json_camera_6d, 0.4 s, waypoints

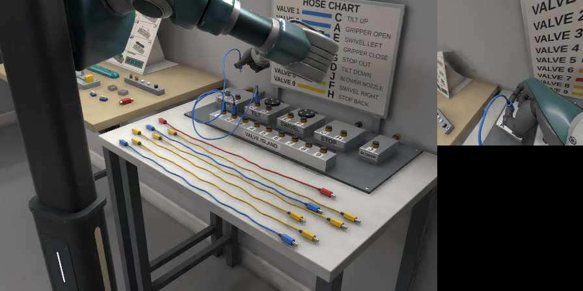R 66 -259 1440, -64 35 68, 56 -39 73, 2, tips 18 34 107, 18 58 107, 6 45 62, -10 43 55, -22 42 51. Base. Camera 600, -2 -89 -46
{"arm": {"position": [0.066, -0.259, 1.440], "rotation": [-0.524, -0.850, -0.056, 0.559, -0.393, 0.730], "gripper": 0.002, "thumb": [0.018, 0.034, 0.107], "index": [0.018, 0.058, 0.107], "middle": [0.006, 0.045, 0.062], "ring": [-0.010, 0.043, 0.055], "little": [-0.022, 0.042, 0.051]}, "base": [0.000, 0.000, 0.000]}

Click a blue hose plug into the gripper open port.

{"arm": {"position": [0.064, -0.218, 1.486], "rotation": [-0.526, -0.849, -0.051, 0.569, -0.395, 0.722], "gripper": 0.000, "thumb": [0.020, 0.053, 0.095], "index": [0.022, 0.041, 0.097], "middle": [0.006, 0.045, 0.062], "ring": [-0.010, 0.043, 0.055], "little": [-0.021, 0.042, 0.051]}, "base": [0.000, 0.000, 0.000]}
